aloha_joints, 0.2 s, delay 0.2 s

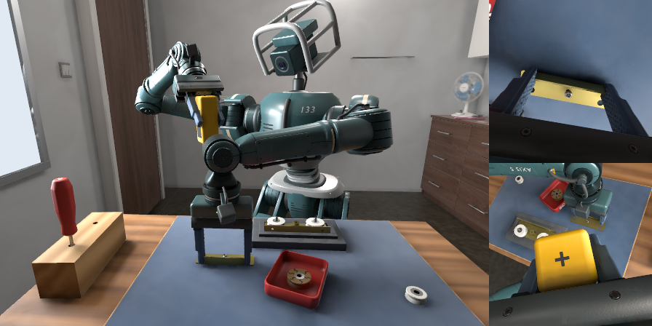R joints 109 51 -74 115 105 -69 15, 435 -80 1073, 39 59 -71, 83 -56 -1, 42. L joints 96 7 -101 59 -79 84 -105, 562 29 824, 0 0 -100, 40 -92 0, 79. Torso joints 253. Base. Camera 966 289 1147, -85 -45 -27, -46 89 -1
[1.681, 0.126, -1.766, 1.037, -1.386, 1.474, -1.841, 0.72, 1.900, 0.885, -1.286, 2.007, 1.827, -1.196, 0.268, 0.38, 0.253, 0.000, 0.000, 0.000]

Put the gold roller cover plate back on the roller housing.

[1.718, 0.123, -1.746, 1.022, -1.367, 1.517, -1.851, 0.61, 1.902, 0.885, -1.285, 2.007, 1.828, -1.198, 0.268, 0.26, 0.253, 0.000, 0.000, 0.000]
